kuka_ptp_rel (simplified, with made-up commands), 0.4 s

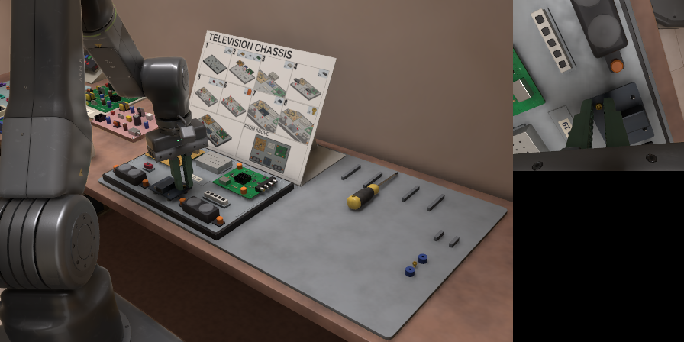R joints -36 42 99 0 39 145, 450 207 750, 0 0 -100, -95 31 0, 11. Torso joints 351. Base. Camera -167 -620 1355, 61 61 -50, 68 -73 -7

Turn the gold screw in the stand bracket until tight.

PTP_REL {A1 0.10, A2 -2.04, A3 -0.16, A4 0.42, A5 1.91, A6 -42.49}
